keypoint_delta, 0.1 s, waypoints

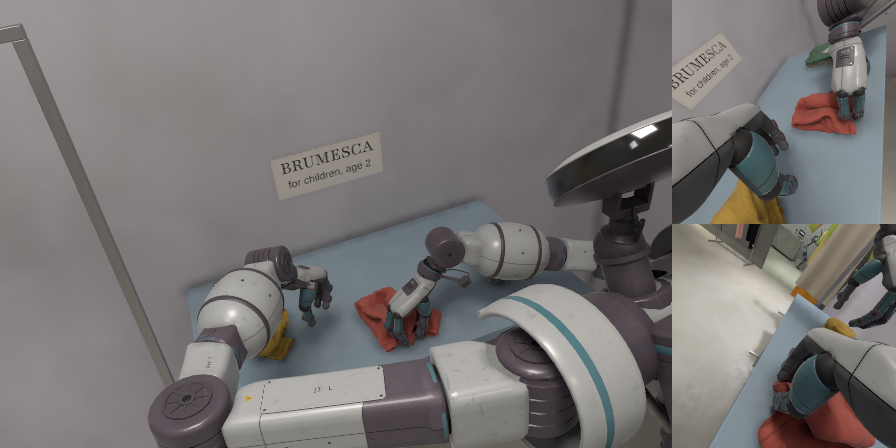R 61 998 1028, 0 100 0, -95 0 -32, 22, tips 21 36 153, 30 77 155, 6 78 155. L -169 889 1029, 0 100 -1, -41 -1 -91, 46, tips 22 -25 153, 30 -91 155, 6 -92 154. Base. Camera 1030, -7 53 85, 99 13 0

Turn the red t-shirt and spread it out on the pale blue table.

R500500500488500496512500504t500506500i500491500m500492500 L501501500496499496499500504t500500500i500499500m500499500 B500500500
